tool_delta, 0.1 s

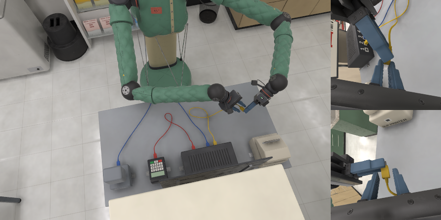R 356 1118 519, 73 68 -9, -64 62 -44, 31. L 385 1124 505, -65 62 -44, 34 76 56, 12. Base. Camera 2096, -4 91 42, 100 5 0

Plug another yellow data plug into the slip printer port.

R501500500500501500469 L500500500500500500488 B500500500
